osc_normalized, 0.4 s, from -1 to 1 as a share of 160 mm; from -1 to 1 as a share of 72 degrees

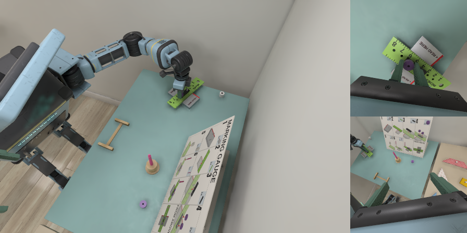R 433 -145 381, 46 45 -76, 69 -72 0, 110. L 487 526 51, 0 -1 -100, -29 96 -1, 27. Base. Camera 831 -50 862, -30 46 -84, 84 55 0

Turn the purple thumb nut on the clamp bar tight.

[0.000, 0.000, 0.000, 0.000, 0.000, 0.000, -1.00, 0.006, -0.010, 0.018, 0.001, -0.001, -0.016, 1.00, 0.000, 0.000, 0.000]
